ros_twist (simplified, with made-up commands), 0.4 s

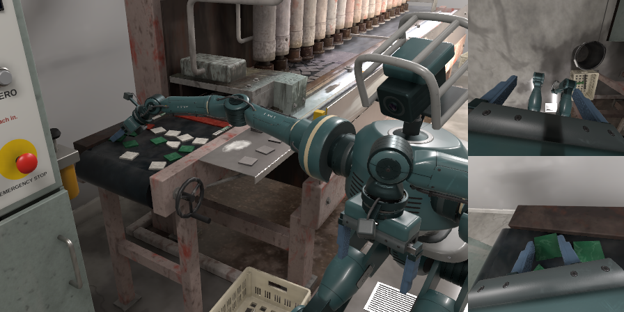R 303 -941 823, 43 -66 -62, -84 -55 1, 46. L 395 132 930, 0 0 -100, 0 -100 0, 110. Base. Camera 955 395 1433, -61 -66 -44, -73 68 -2

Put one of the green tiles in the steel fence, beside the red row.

right_twist: {linear: {x: -0.064, y: -0.008, z: 0.024}, angular: {x: 0.01, y: 0.00, z: -0.10}}
right_gripper: {position: 0.042}
left_twist: {linear: {x: 0.000, y: 0.000, z: 0.000}, angular: {x: 0.00, y: 0.00, z: 0.00}}
left_gripper: {position: 0.110}
cmd_vel: {linear: {x: 0.000, y: 0.000}, angular: {z: 0.000}}
